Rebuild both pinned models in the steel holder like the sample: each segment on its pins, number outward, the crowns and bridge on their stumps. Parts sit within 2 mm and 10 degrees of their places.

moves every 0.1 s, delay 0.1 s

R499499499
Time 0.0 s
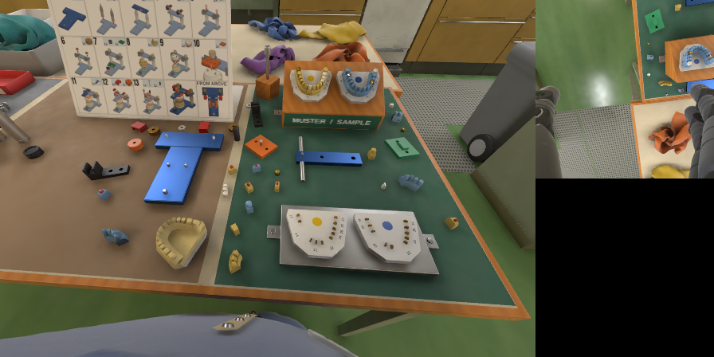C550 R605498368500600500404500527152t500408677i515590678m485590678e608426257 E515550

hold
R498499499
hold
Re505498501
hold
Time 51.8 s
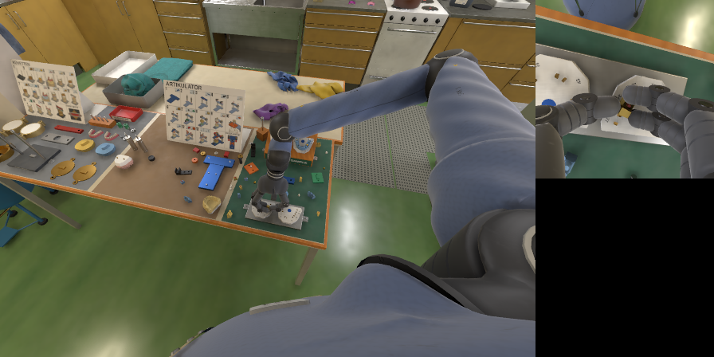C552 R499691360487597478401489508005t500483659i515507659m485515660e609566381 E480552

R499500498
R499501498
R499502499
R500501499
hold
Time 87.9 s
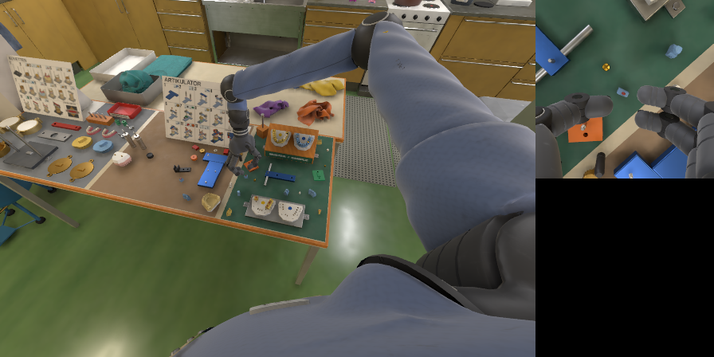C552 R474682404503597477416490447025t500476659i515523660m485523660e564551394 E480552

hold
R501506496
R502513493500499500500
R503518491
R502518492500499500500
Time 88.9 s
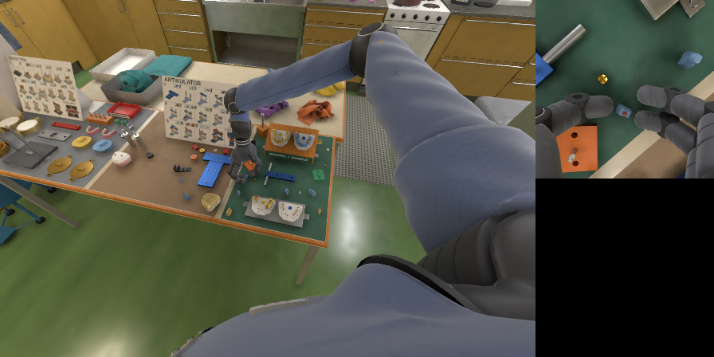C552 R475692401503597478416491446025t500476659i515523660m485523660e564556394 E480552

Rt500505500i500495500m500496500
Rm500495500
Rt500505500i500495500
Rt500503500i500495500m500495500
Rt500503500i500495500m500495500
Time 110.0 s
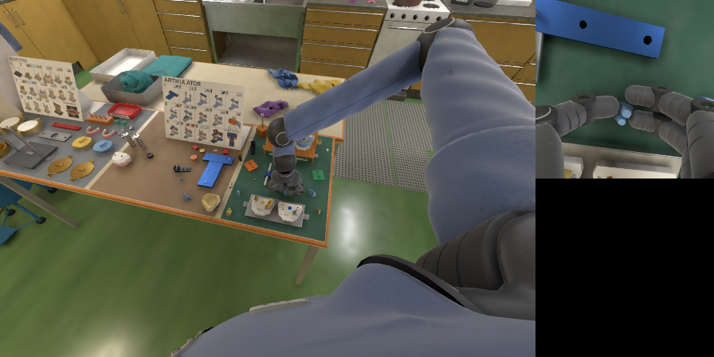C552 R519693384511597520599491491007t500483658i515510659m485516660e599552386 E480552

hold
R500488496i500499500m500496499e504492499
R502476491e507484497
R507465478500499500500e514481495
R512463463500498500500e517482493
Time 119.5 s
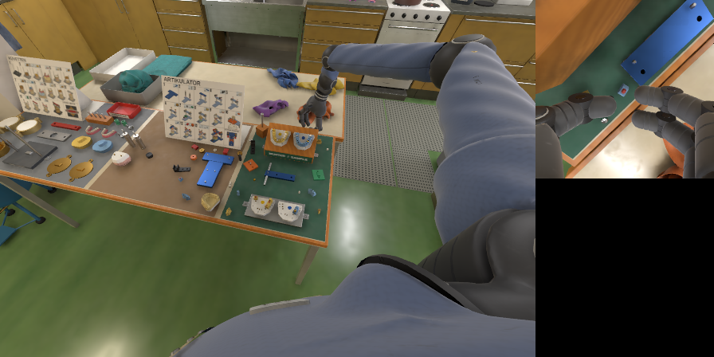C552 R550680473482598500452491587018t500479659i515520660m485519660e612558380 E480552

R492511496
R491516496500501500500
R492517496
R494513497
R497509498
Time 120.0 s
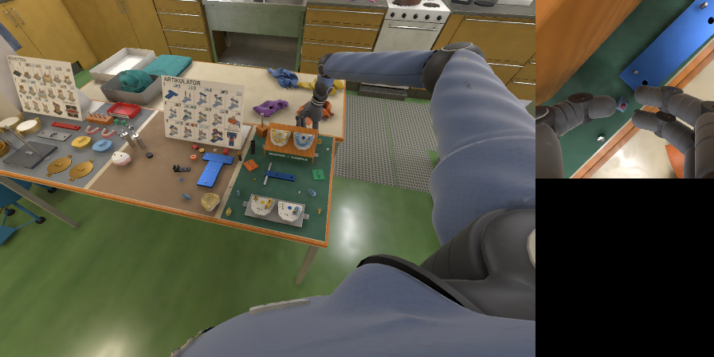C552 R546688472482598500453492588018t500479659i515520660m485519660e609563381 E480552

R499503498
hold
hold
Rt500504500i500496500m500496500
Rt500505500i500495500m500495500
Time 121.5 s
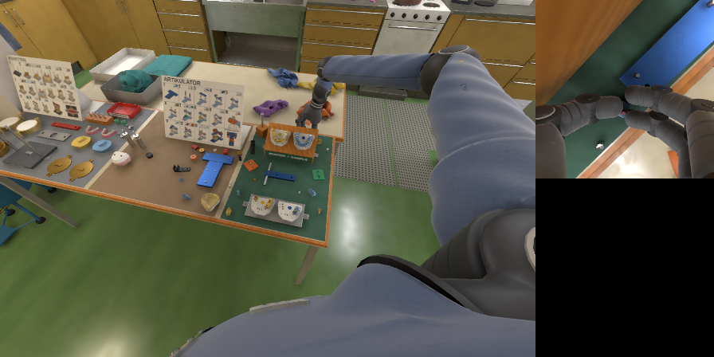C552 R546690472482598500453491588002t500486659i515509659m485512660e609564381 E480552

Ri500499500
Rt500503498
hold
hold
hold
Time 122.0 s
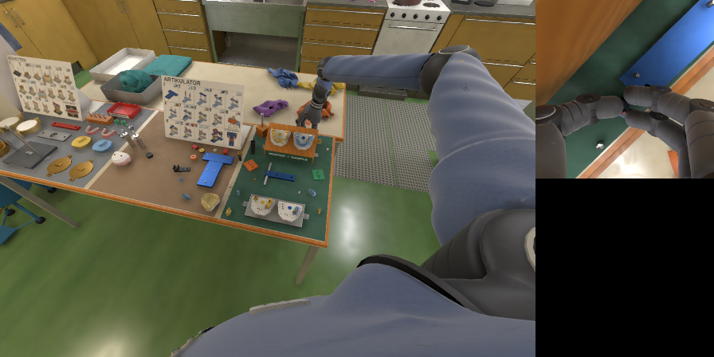C552 R546690472482598500453491588001t500487659i515508659m485512661e609564381 E480552

hold
hold
R500497499
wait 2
R499498498
R499494498
R499486499
R499478499
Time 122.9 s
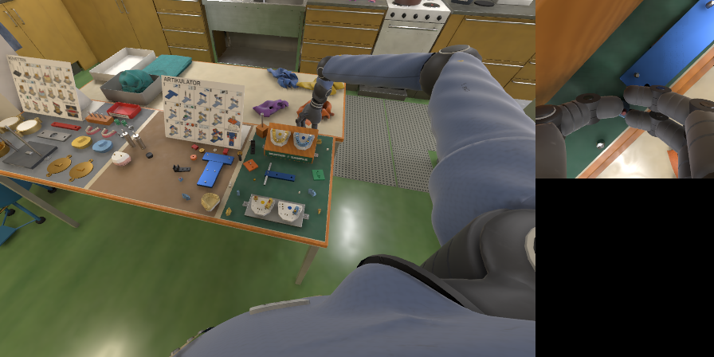C552 R546688471482598500453491588001t500487659i515508659m485512661e609562380 E480552

R499473499e500488501
R500471499e499486501
R500470498500500499500
R500469499
R499472498
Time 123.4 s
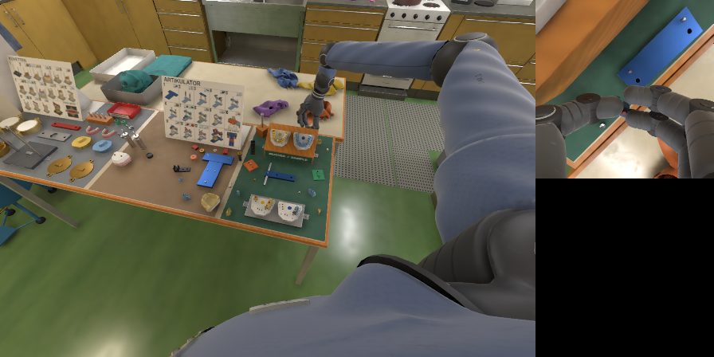C552 R546675472483598501453491588001t500487659i515508659m485512661e612555379 E480552

R499469499
R499470499
R498467497500498500500
R497465492499495500500e500484500
R495468482499487500500e502482499
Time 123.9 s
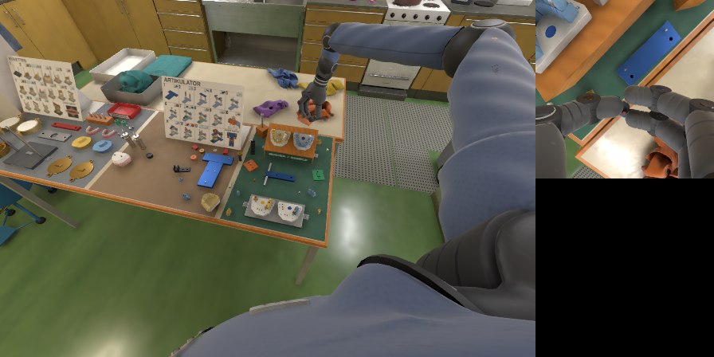C552 R545658471482598501451491587001t500487659i515508659m485512661e615547378 E480552

R492476469500477500500
R488485459500468500500
R486496450499462499500
R485498448499460500500e501492499
R485499447499459500500e500491499
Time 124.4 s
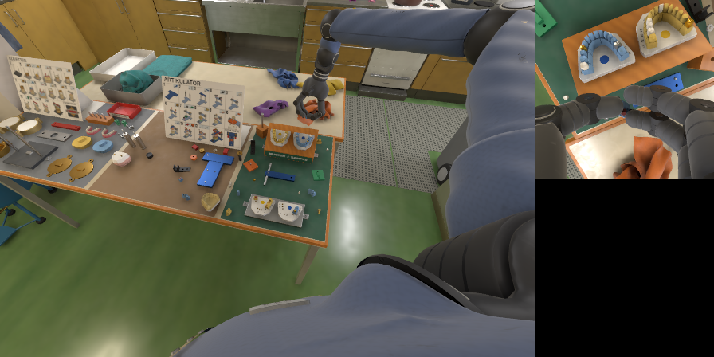C552 R540650451485599492414491549001t500487659i515508659m485512661e621540375 E480552

R485499447499458500500e498492500
R485499447499458500500e496494501
R485497448499459500500e494491503
R486500448499459499500e492493504
R485499448499458499500e491493505
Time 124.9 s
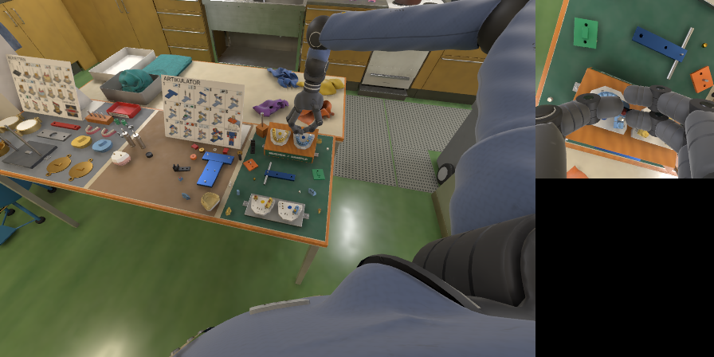C552 R533650423495599484404491475001t500487659i515508659m485512661e621535374 E480552

R486500449499458500500e490494505
R485498450499458500500e488492505
R485500449499459499500e486494506
R485499450499460499500e484494507
R485497451499460500500e479480508
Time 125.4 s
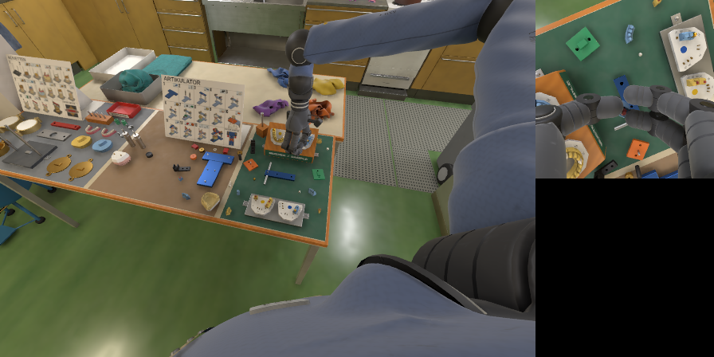C552 R527648396509599486450492414001t500487659i515508659m485512661e614528377 E480552

R484498452499460500500t500502499m500494497e471466508
R484498451499460500500e467466508
R485501452500461500500e471482508
R486503456500463500500e474494509
R489515463499470500500e475507510
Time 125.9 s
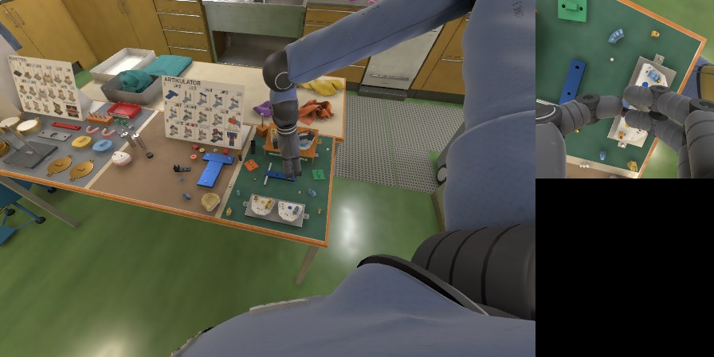C552 R519650372517598496522492403001t500486659i515508659m485511660e598517383 E480552

R492532474499480500500e478522512
R495547485499489500500e483534513
R498554494e488540511
R499550498500499501500e496542508
R500536498e504538504
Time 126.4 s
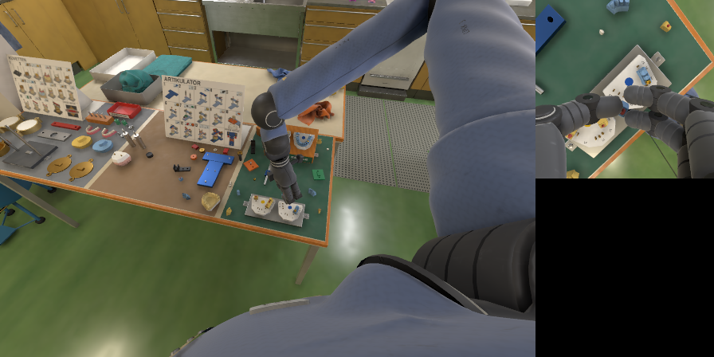C552 R517672363519598499548490413001t500486659i515508659m485511660e587533389 E480552

R500521498e505525501
R500508498e505511499
R499500498e505504498
hold
hold
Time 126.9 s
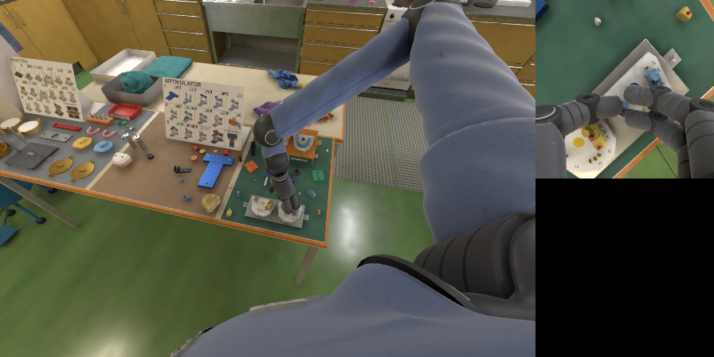C552 R516681362518598500548491413001t500486659i515508659m485511660e587540389 E480552

R500501500501501501500
R500504499502502501500
R500504499
R500502499501500500500
R500501499
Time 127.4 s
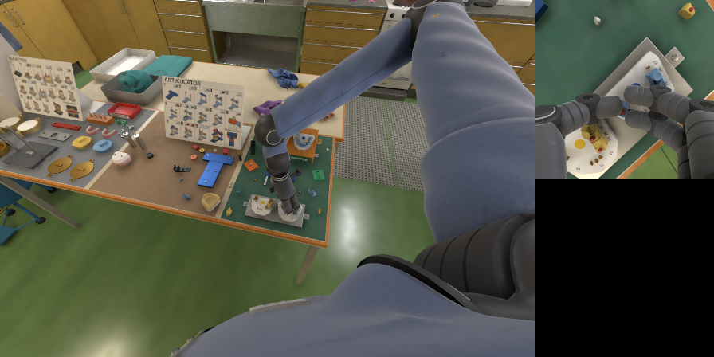C552 R516683362517599501547493412001t500486659i515508659m485511660e588541389 E480552

R499500498
hold
R499499498
hold
R500499499
R500499500
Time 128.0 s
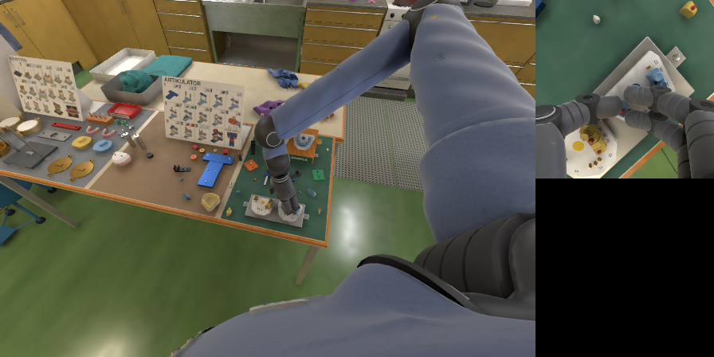C552 R516684362517599502547493412001t500486659i515508659m485511660e588542389 E480552

hold
R499499499
R499500498
R499501498
R499502499
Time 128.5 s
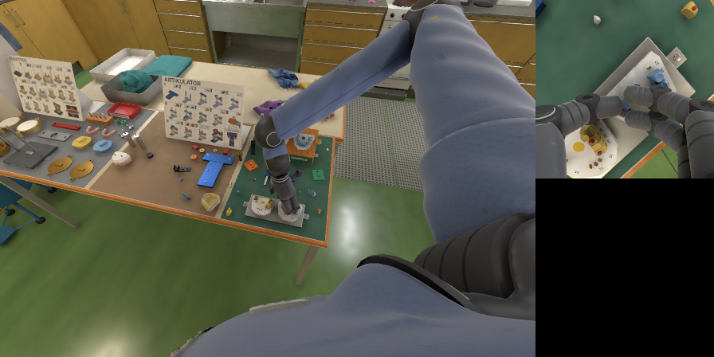C552 R516684362517599502547493412001t500486659i515508659m485511660e587542389 E480552

hold
hold
hold
Rt500502499m500498499
Rt500500499m500499500
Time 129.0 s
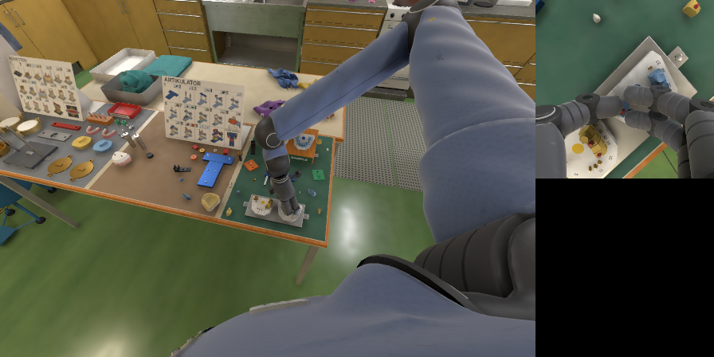C552 R516685362517599502547493412001t500486659i515508659m485511660e587543390 E480552

Rt500498500i500502500m500502500
Rt500497500i500503500m500503500
Rt500495500i500505500m500505500
Ri500507501m500505500
Rt500498500
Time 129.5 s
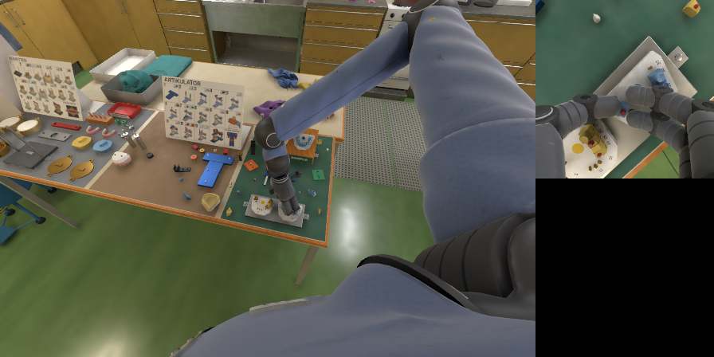C552 R516685362517599502547493412009t500482659i515512659m485515660e587543390 E480552

Ri500504501
Ri500503501
hold
R500495498i500502501
R500488498i500501500
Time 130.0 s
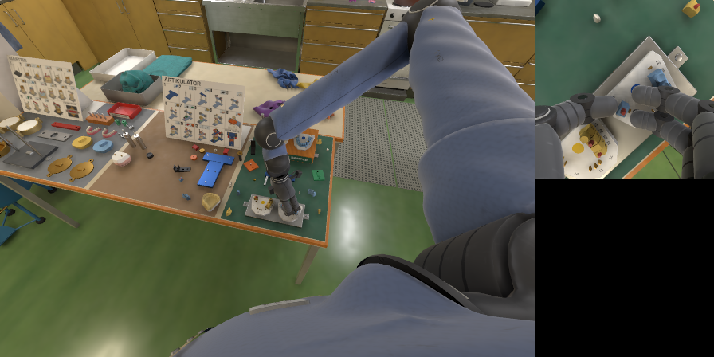C552 R516685362517599502547493412014t500481659i515517660m485517660e587542389 E480552

R499477499t500499500i500501500m500501500
R499464499e509475495
R500453500e513467492
R501445502500499500500e517463489
R505449511500496500500e524466487
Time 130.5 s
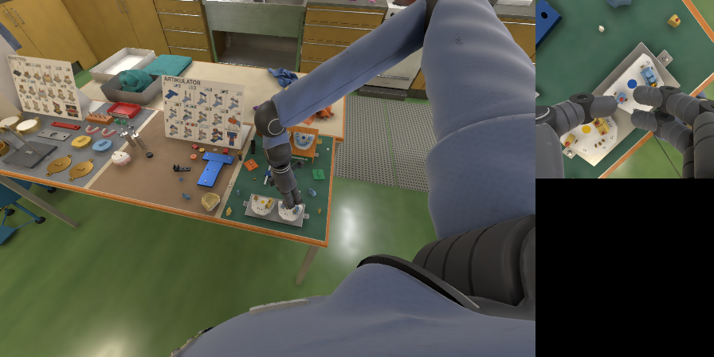C552 R517666363516599502547494412016t500480659i515518660m485518661e593526386 E480552

R512462526500492500500e533477484
R519479541499488501500e540490482
R524492552499485502500e544499481
R526498558500484502500e541503482
R527500559500483502500e536506483
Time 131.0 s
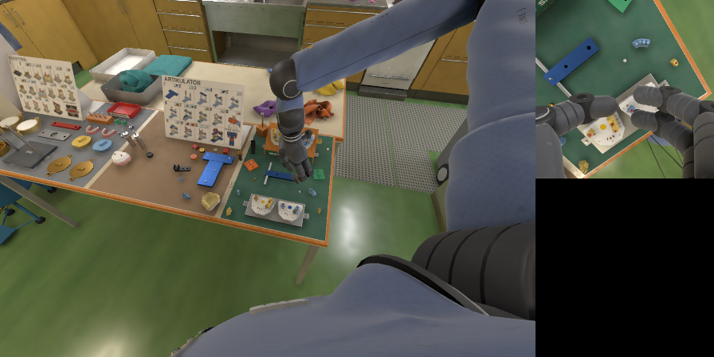C552 R526653383513599504564495424016t500480659i515518660m485518661e613521377 E480552

R527498559500482502500e531505485
R527498558500482502500e526505487
R527499558500483502500e519505490
R527499558500483502500e514505493
R527498559500483502500e508504496
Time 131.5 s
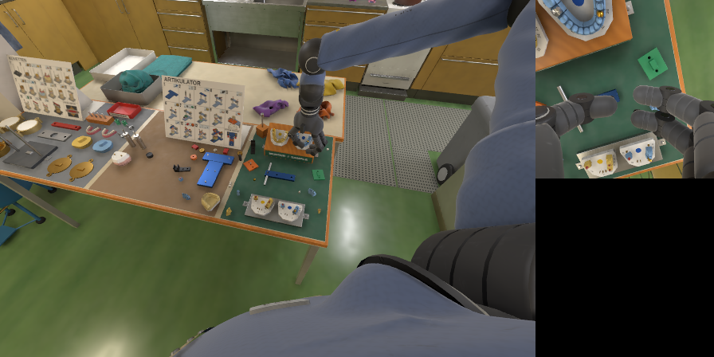C552 R540653415507600504586496449016t500480659i515518660m485518661e624523371 E480552

R526499559500483502500e504510499
R526499558500482502500e502517502
R527499558500482502500e494512506
R526500557500483501500
R524502555500484501500e480511514
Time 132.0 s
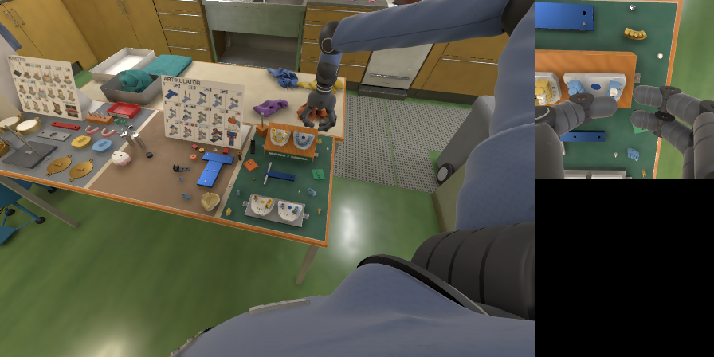C552 R555653447501600501598499479016t500480659i515518660m485518661e621526373 E480552

R520512546500486501500e480522515
R515529531500490500500e481527515
R508543517501495499500
R502551506
R499550498
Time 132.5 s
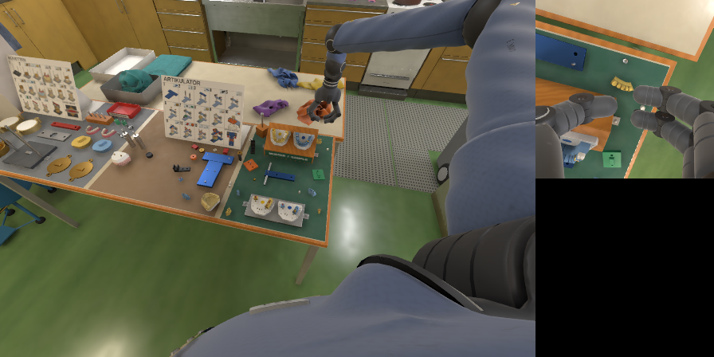C552 R563668466500600499600500498016t500480659i515518660m485518661e612539379 E480552

R499537497501500500500
R499521498
hold
R498500498
R498498498501500500500
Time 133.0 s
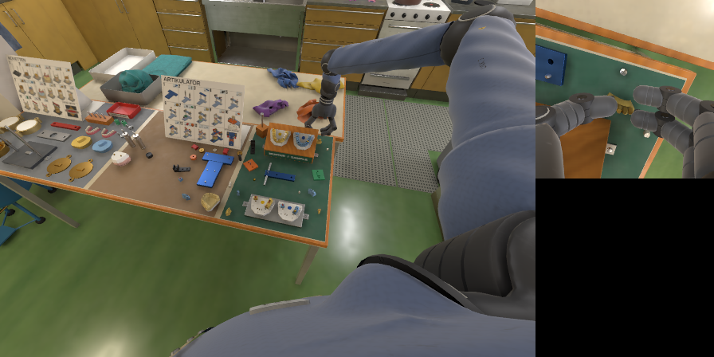C552 R563682466500600499600500498016t500480659i515518660m485518661e611545380 E480552

hold
hold
R499505507500502500500i500501500m500501500
R499511515500504500500
R499516519500504500500
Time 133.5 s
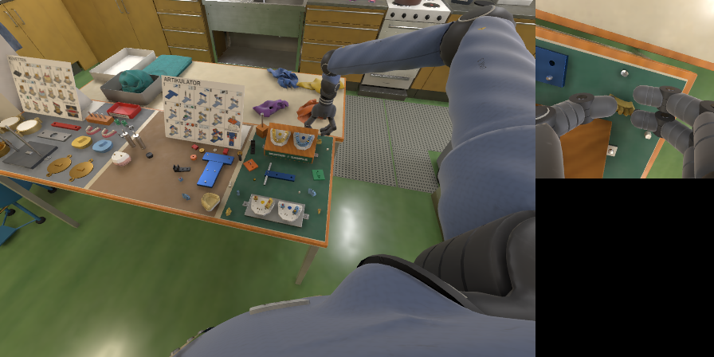C552 R563684468500600500600500496016t500480659i515519660m485519661e607548382 E480552

R500516518501504500500
R500515510
R500510504501501500500
R499505500
hold
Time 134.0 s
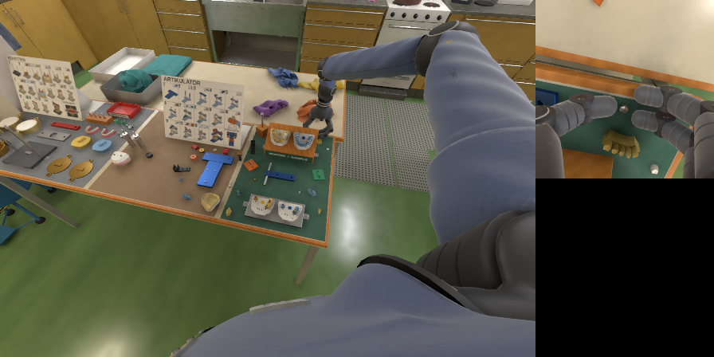C552 R563692475500600500600500492017t500480659i515519660m485519661e601554384 E480552

hold
Rt500506500i500495500m500495500
hold
Ri500495500m500495500
Rt500504500i500495500m500495500
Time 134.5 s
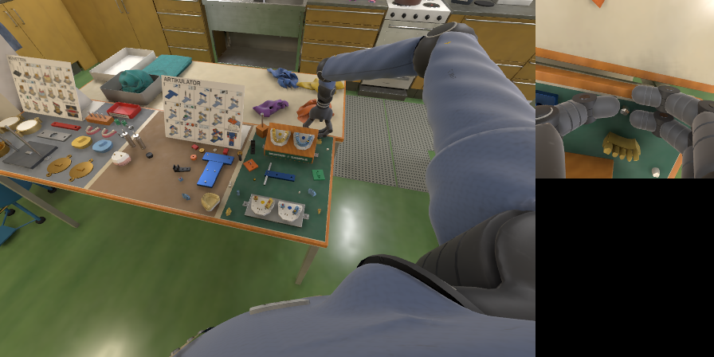C552 R563692475500600500600500492008t500485659i515515660m485515660e601554385 E480552

Ri500495500m500495500
Rt500504500i500495500m500495500
Rt500500499i500500499m500499499
R500499498i500501499
hold
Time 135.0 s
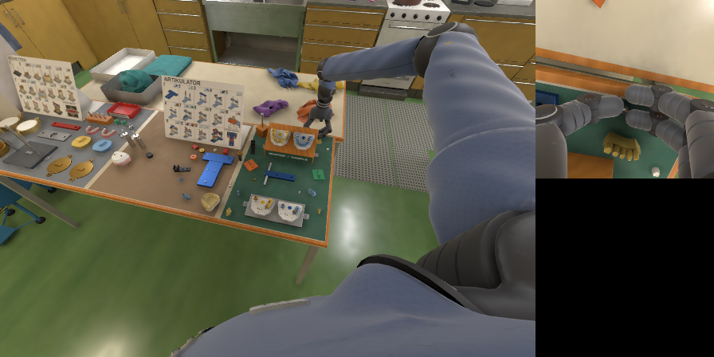C552 R563692475500600500600500492002t500487659i515510660m485512661e601554385 E480552

hold
hold
R499488499
R499475499
R499457499
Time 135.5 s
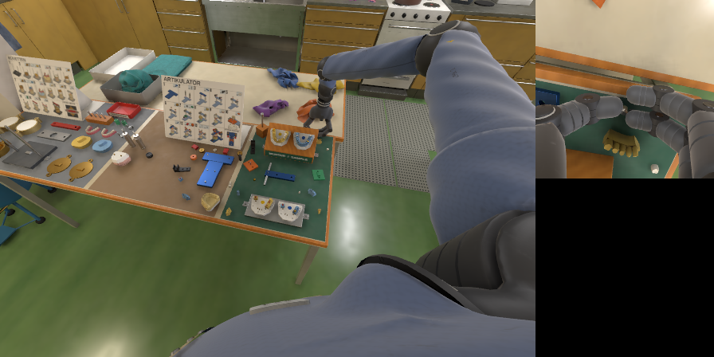C552 R563688475500600500600500491003t500486659i515511659m485512660e603551384 E480552

R500445497
R500439495e505469496
R500442489499499500500e508469494
R501457473499497499500
R503473456499495500500
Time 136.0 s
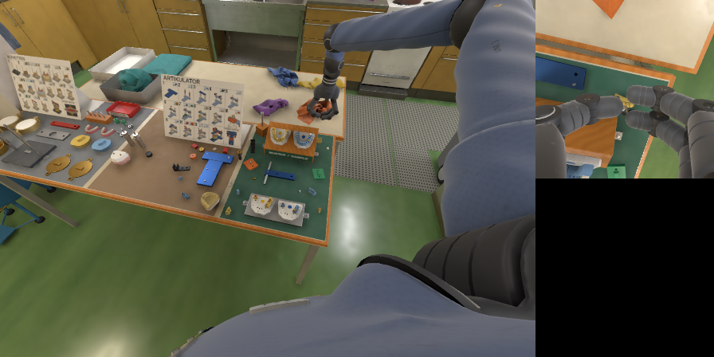C552 R563659469500600501600500494003t500486659i515511659m485512660e613533378 E480552

R501490442499493500500
R496495436499491500500
R487498433499490500500
R480499434499490500500e522499485
R474499436498491500500e513499490
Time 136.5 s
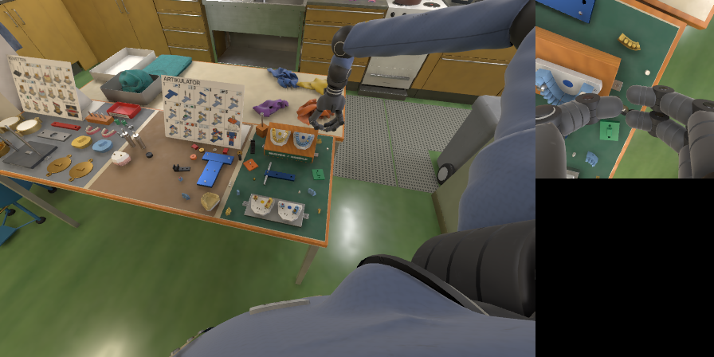C552 R559657436500600502599500510003t500486659i515511659m485512660e632531366 E480552

R469499438498491500500e507500495
R464500440498490500500e501502499
R461498442499490501500e496500504
R461500443499490501500e491501507
R459498443498490501500e486498510
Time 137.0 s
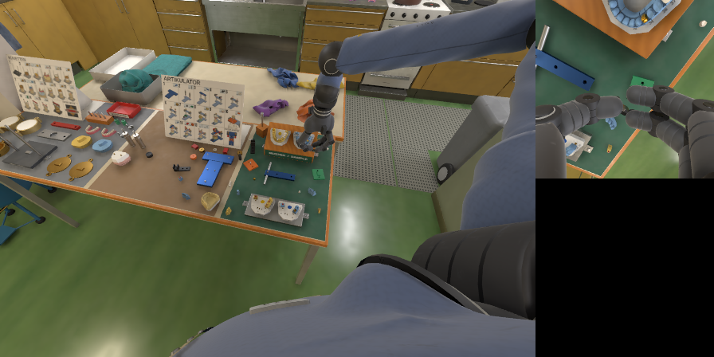C552 R541658405500600502596500528003t500486659i515511659m485512660e633530366 E480552

R459501442498490500500e481501513
R460498444499491500500e478499515
R459499443499491501500e474499517
R460501445499491501500e470500518
R466509451499492501500e468506519
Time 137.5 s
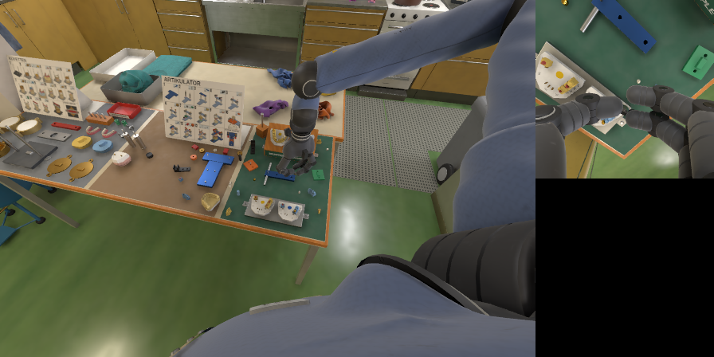C552 R520657376500600501590500544003t500486659i515511659m485512660e618528376 E480552

R474519461499493500500e471514517
R484534477e479524513
R493546489e489533509
R498539497499500501500e497527505
R500528498
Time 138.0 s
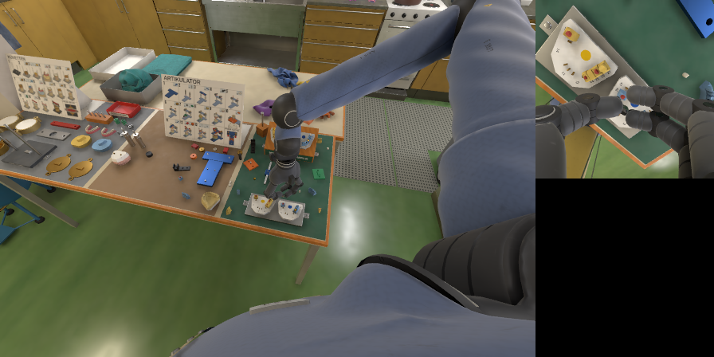C552 R512676365500600500587500550003t500486659i515511659m485512660e605539383 E480552

R500514498
hold
hold
hold
hold
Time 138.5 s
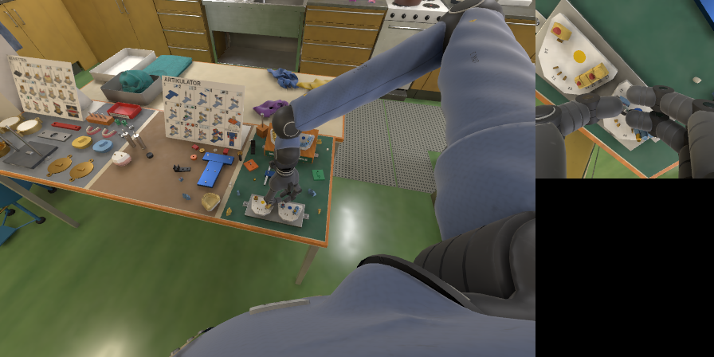C552 R512680365499600500587501550003t500486659i515511659m485512660e605542384 E480552

hold
R500499499
R500499499
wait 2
R500503499
R500506499
R500505499
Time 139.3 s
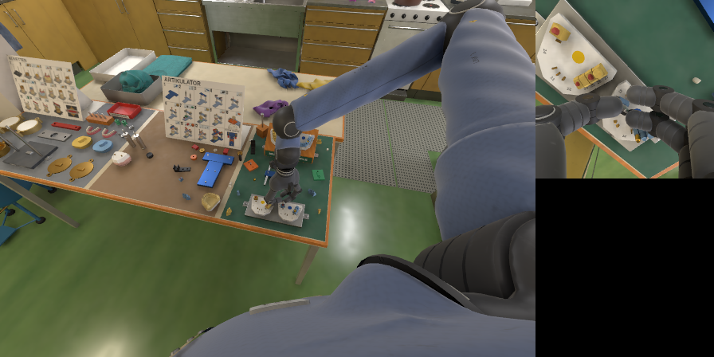C552 R513681365499600500587501550003t500486659i515511659m485512660e605544384 E480552

hold
R499500498
R499501498
R499502498
R500502499
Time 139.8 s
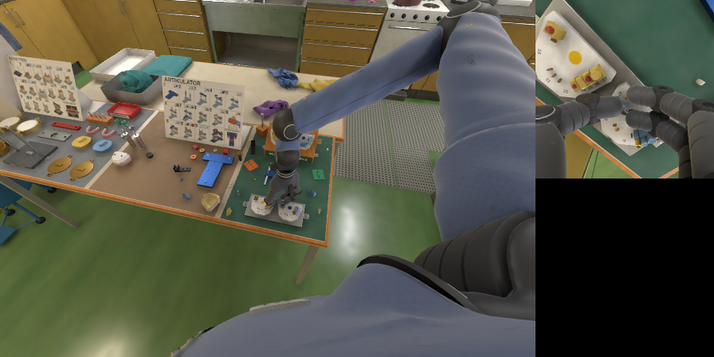C552 R513683365499600500587501550003t500486659i515511659m485512660e605545384 E480552

R500501499m500499500
hold
hold
hold
hold
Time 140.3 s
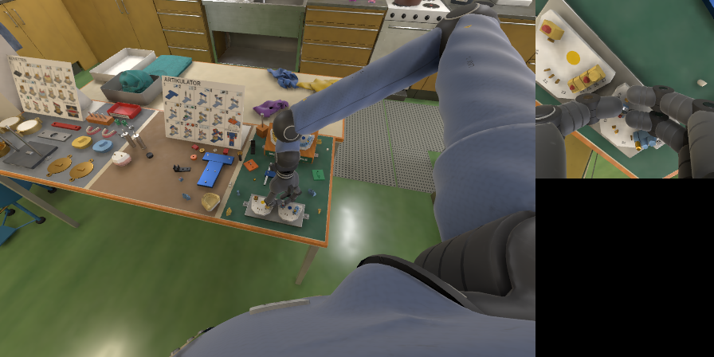C552 R513684365499600500587501550003t500486659i515511659m485512660e605545384 E480552

R499497499
R499494500
R499490500
R500488499
R500488499
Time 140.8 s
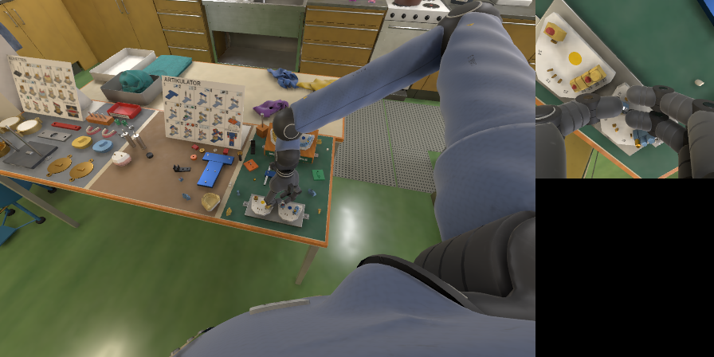C552 R513681365499600500587501550003t500486659i515511659m485512660e606543383 E480552

R499489500
R498492500
hold
R499499498
hold
